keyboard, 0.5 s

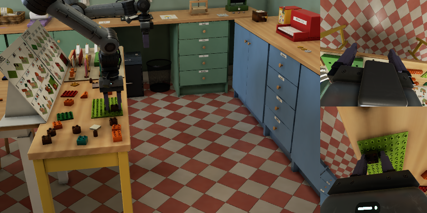R -217 603 1402, 0 100 0, -99 0 -14, 40. L -99 495 2015, 0 100 0, 9 0 -100, 94. Base. Camera 1389, -2 40 92, 100 4 0

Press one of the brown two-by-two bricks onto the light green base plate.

R> a55 r21 s63 q3 z3
